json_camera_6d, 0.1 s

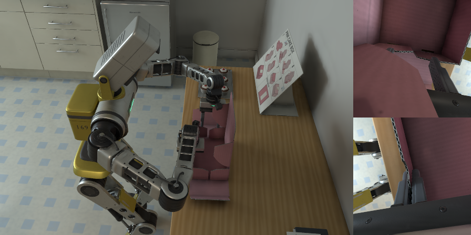R 61 159 1437, 4 48 88, 100 3 -6, 3. L 153 31 1509, -6 88 47, -100 -8 2, 62. Base. Camera 1140, -1 -73 -68
{"right": {"position": [0.061, 0.159, 1.437], "rotation": [0.061, -0.877, 0.476, 0.997, 0.035, -0.064], "gripper": 0.003}, "left": {"position": [0.153, 0.031, 1.509], "rotation": [-0.055, 0.468, -0.882, -0.997, -0.077, 0.021], "gripper": 0.062}, "base": [0.000, 0.000, 0.000]}

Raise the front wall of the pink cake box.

{"right": {"position": [0.061, 0.165, 1.442], "rotation": [0.078, -0.874, 0.480, 0.996, 0.051, -0.068], "gripper": 0.000}, "left": {"position": [0.152, 0.040, 1.518], "rotation": [-0.068, 0.470, -0.880, -0.998, -0.043, 0.054], "gripper": 0.062}, "base": [0.000, 0.000, 0.000]}
